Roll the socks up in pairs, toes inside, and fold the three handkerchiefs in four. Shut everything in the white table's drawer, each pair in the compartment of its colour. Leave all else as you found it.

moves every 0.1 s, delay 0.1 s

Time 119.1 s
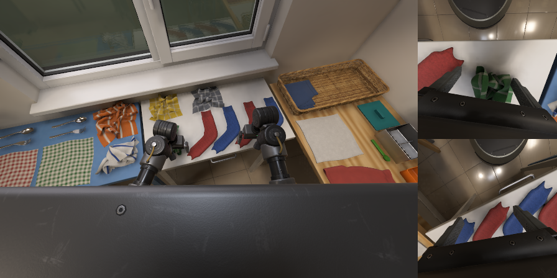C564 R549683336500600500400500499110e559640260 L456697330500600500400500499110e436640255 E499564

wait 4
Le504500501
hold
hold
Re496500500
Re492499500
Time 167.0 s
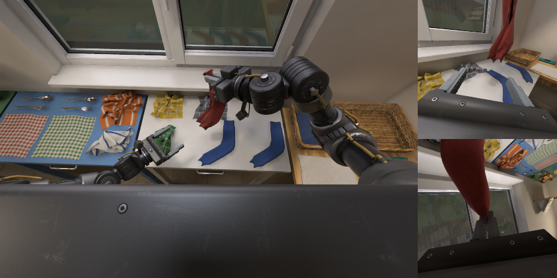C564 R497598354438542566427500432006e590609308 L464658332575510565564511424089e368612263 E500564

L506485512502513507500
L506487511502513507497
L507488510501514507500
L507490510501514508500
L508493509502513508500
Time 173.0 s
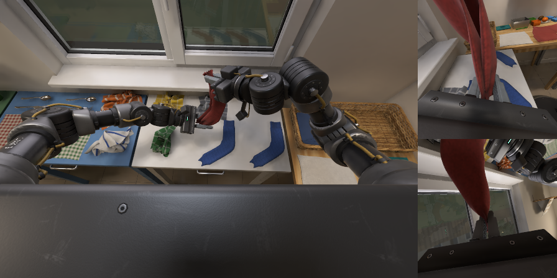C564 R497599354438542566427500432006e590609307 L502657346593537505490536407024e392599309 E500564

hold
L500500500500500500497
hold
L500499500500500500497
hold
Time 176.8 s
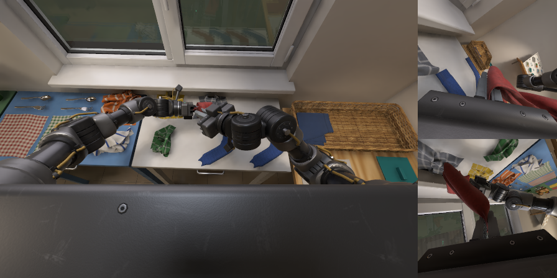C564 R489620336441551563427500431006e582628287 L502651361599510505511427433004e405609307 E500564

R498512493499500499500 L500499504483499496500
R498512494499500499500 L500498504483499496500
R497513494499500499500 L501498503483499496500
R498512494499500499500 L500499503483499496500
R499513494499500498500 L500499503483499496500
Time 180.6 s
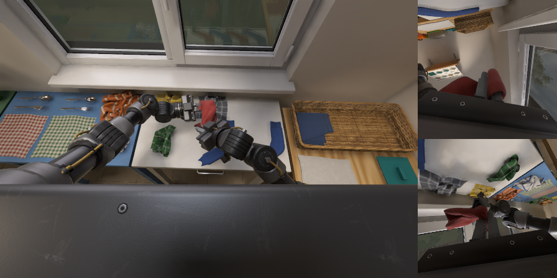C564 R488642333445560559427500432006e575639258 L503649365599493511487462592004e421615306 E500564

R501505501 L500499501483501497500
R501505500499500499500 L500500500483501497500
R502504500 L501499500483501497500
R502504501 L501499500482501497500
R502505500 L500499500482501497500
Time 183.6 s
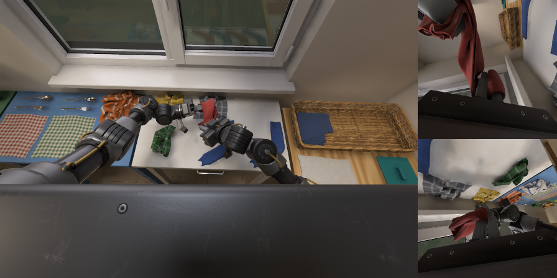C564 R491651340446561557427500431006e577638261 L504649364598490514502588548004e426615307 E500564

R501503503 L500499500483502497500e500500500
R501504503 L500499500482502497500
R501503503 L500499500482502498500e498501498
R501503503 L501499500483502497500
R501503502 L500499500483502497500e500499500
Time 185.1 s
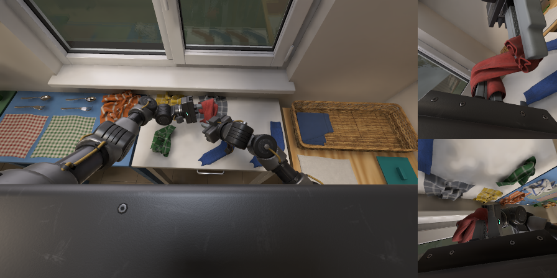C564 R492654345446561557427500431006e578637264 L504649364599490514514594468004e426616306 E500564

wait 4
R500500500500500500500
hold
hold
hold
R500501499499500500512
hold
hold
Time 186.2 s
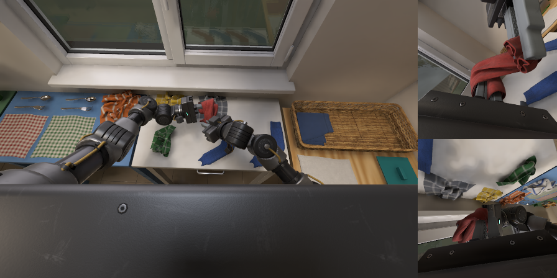C564 R492653345446561558427500431006e578637264 L504649364599490514514594468004e426616306 E500564

hold
R500500500500500500517
hold
hold
hold
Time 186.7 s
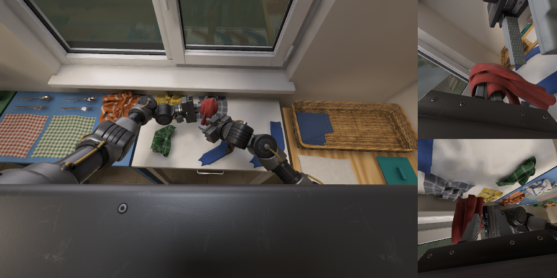C564 R492654345446561557427500431035e578637264 L503649364599490514514594468004e426616306 E500564

R501498498
R506494494499501500500
R512490490499501499506
R520488486499499499500
R527489483499498499500
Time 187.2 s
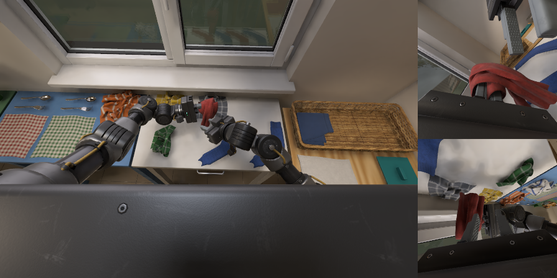C564 R496651341446562557427500432041e580637263 L504649364599490514514594468004e426616306 E500564

R531494483498496498500
R532499485496494497500
R526501490496495497500
R518502494497496497500
R508501496
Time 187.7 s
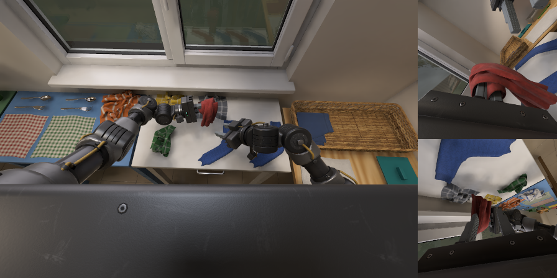C564 R509649335445566551431500427041e596632267 L503649364599490514514594468004e426616306 E500564

hold
R500500499
hold
R500500501
hold
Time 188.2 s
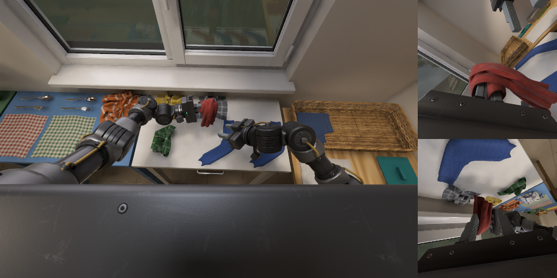C564 R512649334445568549433500426041e599630268 L504649364599490514514594468004e426616306 E500564

hold
hold
hold
hold
hold
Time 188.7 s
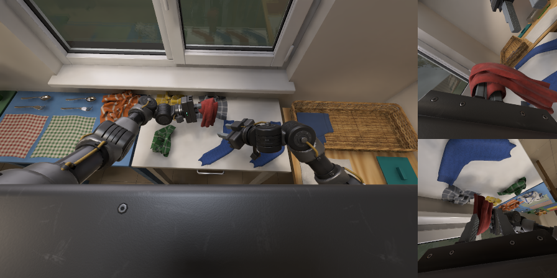C564 R512649334445568549433500426041e599630269 L504649364599490514514594468004e426616306 E500564

hold
hold
hold
hold
hold
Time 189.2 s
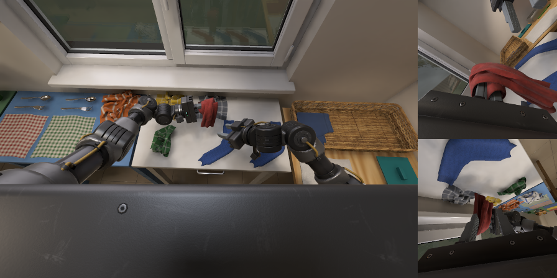C564 R512649334445568549433500426041e599630269 L504649364599490514514594468004e426616306 E500564

hold
hold
hold
R502500499 L500500500495499499500
R503501499500499500497 L499501500490498498500e496510488
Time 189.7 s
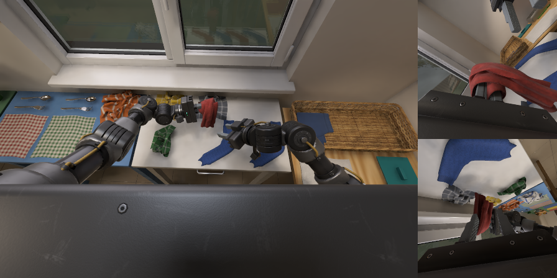C564 R512649334445568549433500426041e599630269 L504649364599490514514594468004e426616306 E500564

R505502500499498500500 L499502499487498497500
R506503500499498499500 L497502498485497497500
R507505500499498499500 L497503497483497497500
R506506499500498499496 L495505497483497497500
R506505499500498499500 L494506497483497497500
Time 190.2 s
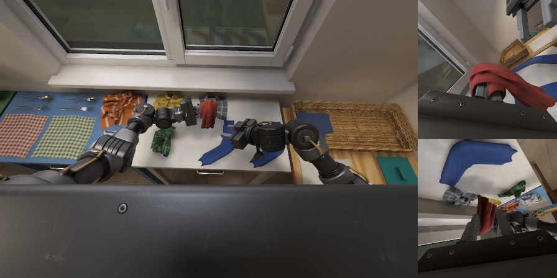C564 R515651334444569547435499424034e602629269 L502650363597490521520581444004e425622298 E500564

R506505499499497499500 L493506496483497497500
R506506500499497499500 L493507495483497497500
R506507500499498499496 L493508495483497497500
R505508500499498499500 L492508495483497497500
R505507500500497499500 L492508494484496497500
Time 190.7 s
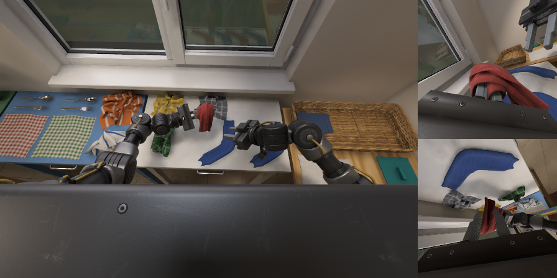C564 R518654333444570543439500421030e605627268 L499654361595493529527558424004e426629289 E500564

R505508500499496498500 L491508494485494497500
R506509501498496497496 L489510493485492496500
R507509501498495497500 L487512492485491496500
R507510501498495497500 L485514491485490497500
R506511502498495497500 L483515490486490497500
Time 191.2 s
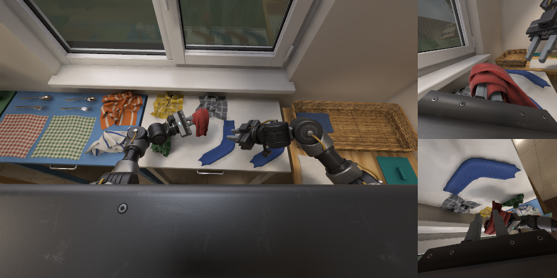C564 R521659334444574537445500416026e607626270 L493660358591498542541533415004e428635274 E500564

R506513502498495497496 L482516488486491497500
R505514503498495497500 L481517488486491497500
R504515504498495497500 L480518489485490497500
R502517504498493496500 L479519490486489498500
R501520504498491495500 L479519490488489499500
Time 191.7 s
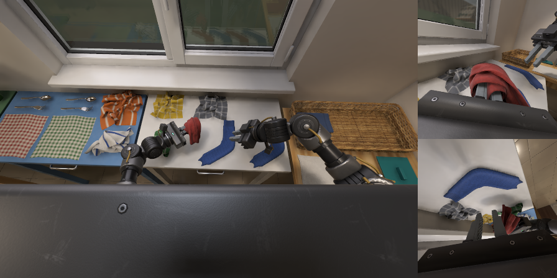C564 R524666335445578529453500412022e607624274 L482669352582507557557508418004e431640258 E500564

R501525505498490494500 L478520491489488501500
R501529506498490494500 L477520492490488502500
R500524505498491495500 L481516494493490503500e512501482
R500516503498494496500 L487511495496493502500e513500489
R500508501499497498500 L494506497e508500495
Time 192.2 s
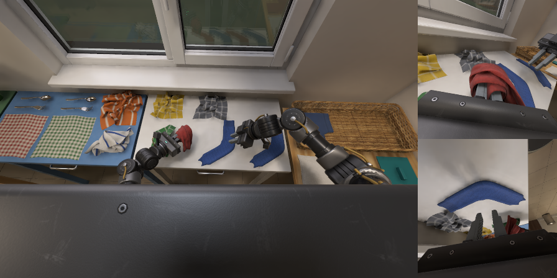C564 R524679338448584516470500405022e602623281 L472678347569520570572497430004e435641244 E500564

L499502499499499500500
R500500500 L500500500
hold
hold
hold
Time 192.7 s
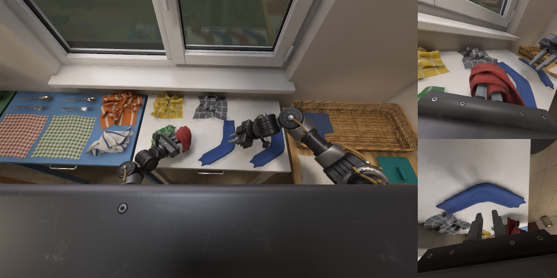C564 R524680338449585515471500404022e601623283 L470679347567521571573496432004e437641243 E500564

hold
hold
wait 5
L498501502499500502500
L495502505498500503500
L494503508496500505500
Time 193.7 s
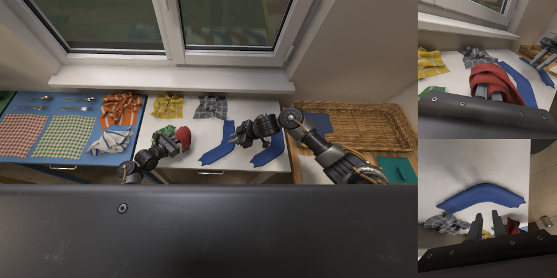C564 R524680338449585515471500404022e601623283 L470679347567522571573496432004e437641243 E500564

L493506509495500506500
L494508506495501507500
L496511503495501507500
L499513500495500506500
L502514498496500505500
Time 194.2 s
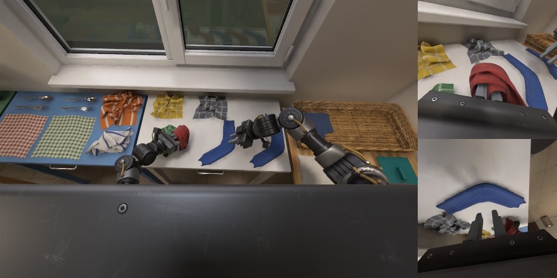C564 R524680338449585515471500404022e601623283 L467684351565536567572499431004e435641246 E500564

L504512496497500504500
L505511494498500503500
L507508493499500502500
L509505492499500501500
L509503492499500501500
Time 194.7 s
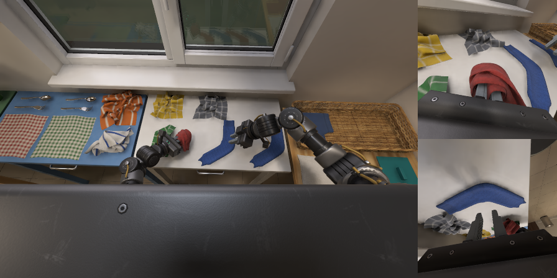C564 R524680338449585515471500404022e601623283 L469689348563542565572500431004e437641245 E500564

L509504491498500501500
L509505491498500501500
L509505491499500501500
L509505491499500501500
L509506491499500502500
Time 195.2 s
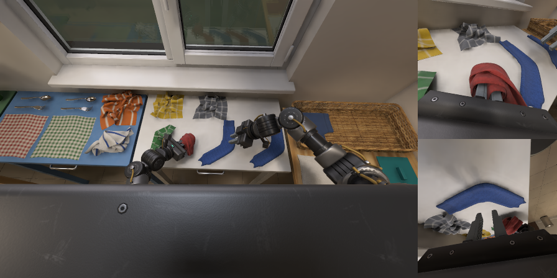C564 R524680338449585515471500404022e601623283 L474692344562545564572500431004e441641241 E500564

L508506492
L508506493499499501500
L506506494
L504505496
hold
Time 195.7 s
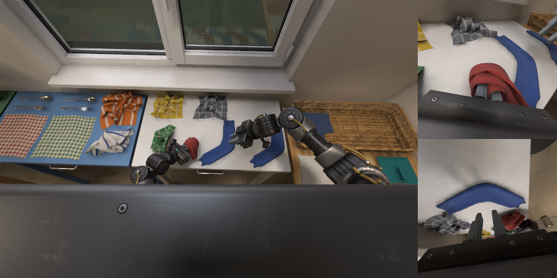C564 R524680338449585515471500404022e601623283 L479695340561547564572501431004e444641237 E500564

hold
L500500500
hold
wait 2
L500500500500500500512
hold
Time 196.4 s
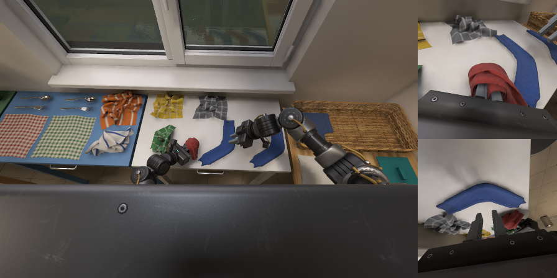C564 R524680338449585515471500404022e601623283 L479695339561547564572501431004e445641237 E500564

hold
hold
hold
hold
L500500500500500500497
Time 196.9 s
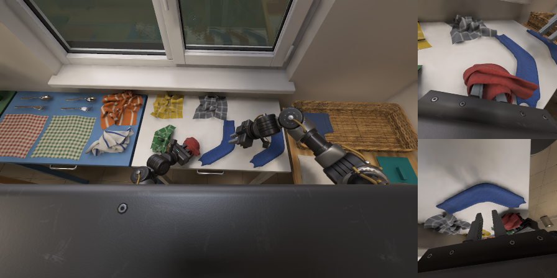C564 R524680338449585515471500404022e601623283 L479696339561547564572501431016e445641237 E500564

L499499499
hold
L498499498500500500497
L497498497
L496497496
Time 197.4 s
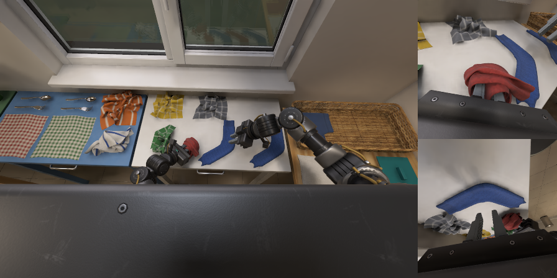C564 R524680338449585515471500404022e601623283 L479695339561547564572501431011e444641237 E500564

L495496495
L495496494
L495496494
L496497495
L496497497
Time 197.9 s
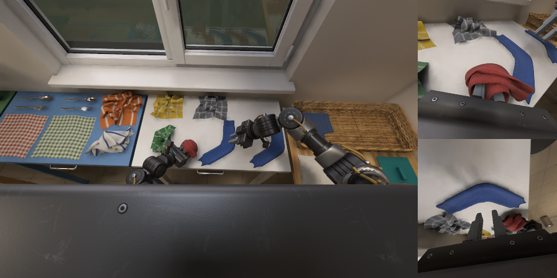C564 R524680338449585515471500404022e601623283 L476693336561547564572501431011e444641234 E500564

hold
hold
hold
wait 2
L500498500501502503500
L500497501502505507500
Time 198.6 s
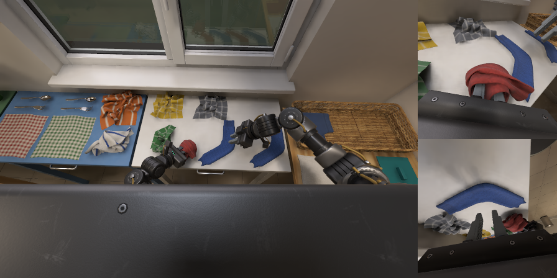C564 R524680338449585515471500404022e601623283 L475693335561547564572501431011e443641233 E500564

L500496503504507510500
L500495504505508513500
L499495504505508514500
L500496503505509514500
L500497503505510513500
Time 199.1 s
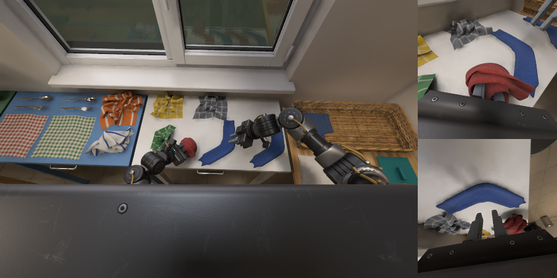C564 R524680338449585515471500404022e601623283 L475690337558555560561519423011e441641234 E500564

L500497503505510513500
L500498503505510512500
L500499503505510512500
L500499503505511512500
L500499502505511512500
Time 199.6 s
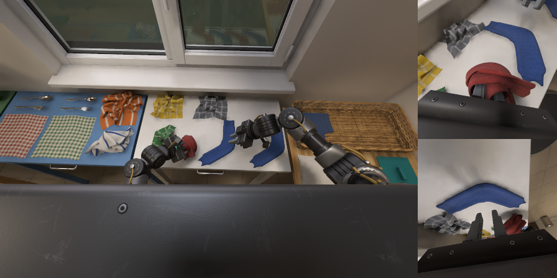C564 R524680338449585515471500404022e601623283 L475689338555562556542537417011e437641237 E500564

L500499502505511512500
L500499502504511512500
L500499503505511512500
L500500503505511512500
L500500502505511512500
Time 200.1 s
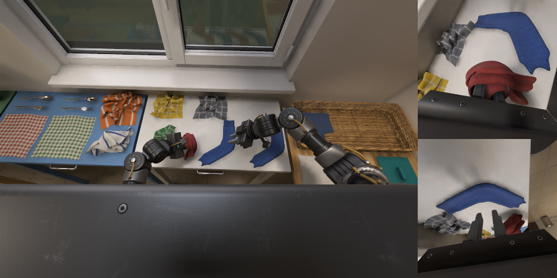C564 R524680338449585515471500404022e601623283 L475689340551570550512552416011e432641241 E500564

L499500502505511512500
L500500502504512511500
L500501502503513510500
L501501501503513510500
L501501501503513510500
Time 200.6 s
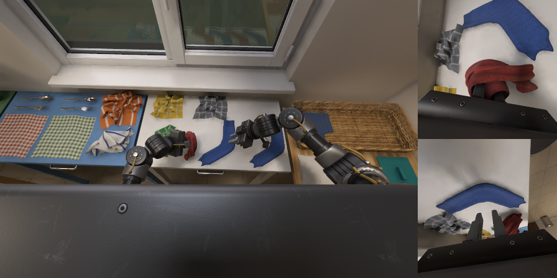C564 R524680338449585515471500404022e601623283 L475689341546576546485558420011e427641246 E500564

L501501501503513510500
L501500502503513510500
L501501501503514510500
L501501501503514510500
L501502501503513510500
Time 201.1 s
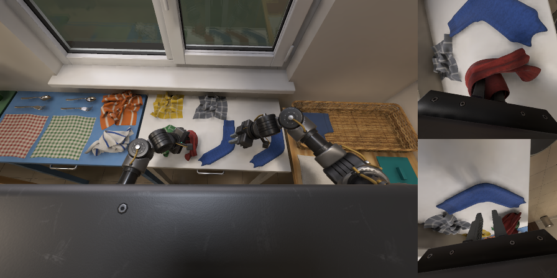C564 R524680338449585515471500404022e601623283 L476690342542582540452557433011e422640253 E500564

L501501502503513510500
L501501501503513510500
L501501501503513510500
L501502500502511508500
L501501501501507505500e495497510
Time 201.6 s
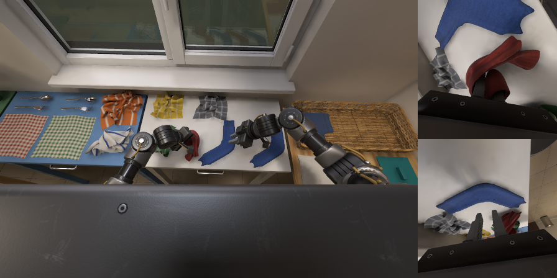C564 R524680338449585515471500404022e601623283 L476691342535587535428549451011e419639260 E500564

L500500500500504503500
L499500500500501501500
hold
L501500499
hold
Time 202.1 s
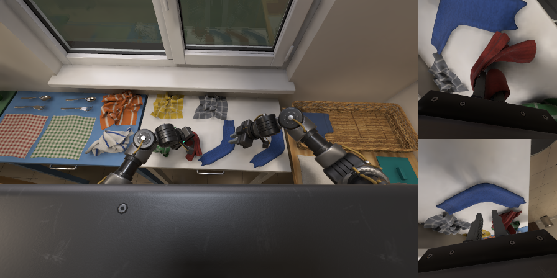C564 R524680338449585515471500404022e601623283 L476691343533588534422545456011e418638263 E500564

hold
hold
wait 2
L500502500500500500507
L500503500
L499504500
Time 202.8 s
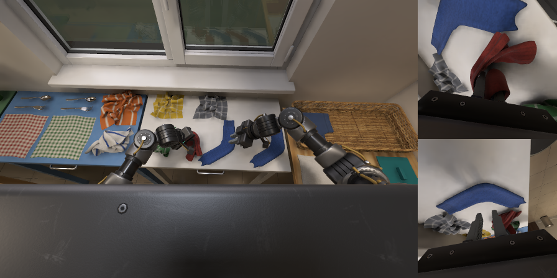C564 R524680338449585515471500404022e601623283 L477691342533588533422545456016e418638263 E500564

L499504500
L500503500
hold
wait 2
L500500500500500500497
hold
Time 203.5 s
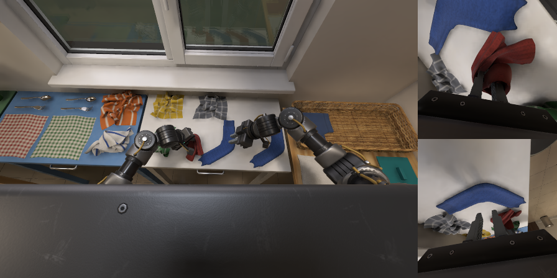C564 R524680338449585515471500404022e601623283 L477693343533588534422545456018e418638263 E500564

L500500500500500500497
hold
hold
hold
L500499500500500500497
hold
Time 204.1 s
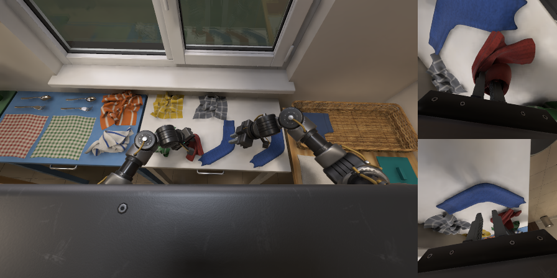C564 R524680338449585515471500404022e601623283 L477693343533588534422545456012e418638263 E500564

L500500500500500500497
hold
L500500500500500500504
L500500500500500500497
hold
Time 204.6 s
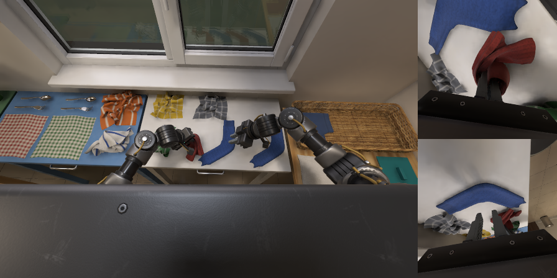C564 R524680338449585515471500404022e601623283 L477693343533588533422545456004e418638263 E500564

hold
L500500499500500500506
hold
hold
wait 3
L500499501502504501500
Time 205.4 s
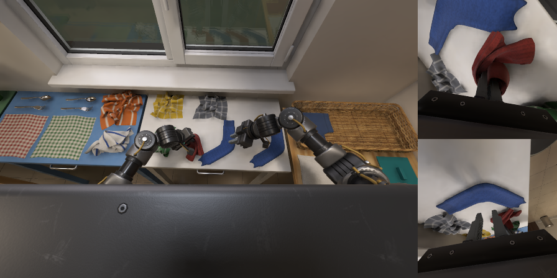C564 R524680338449585515471500404022e601623283 L477693342533588533422545456004e418638263 E500564

R501500500 L500499502505509503500
R501499500500499501500 L499500503506513504500
R502499500501499501503 L499500503507515505500
R502499500501499501500 L500499503508517506500
R502499500500499501503 L499499503508517506500
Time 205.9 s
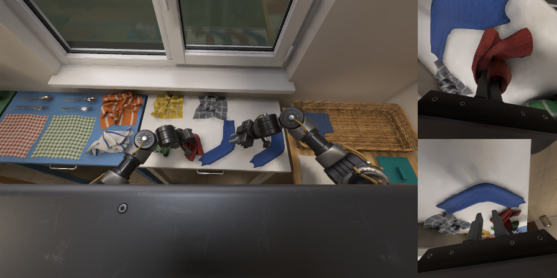C564 R524680338448584515472500404023e602623282 L477693344534587535414544474004e414637265 E500564

R502499500500499501500 L500499503508517505500
R502499500 L500500503508517505500
R502499500501500501500 L500500503508516506500
R502499500501499502503 L500500503508516506500
L500499503508517506500
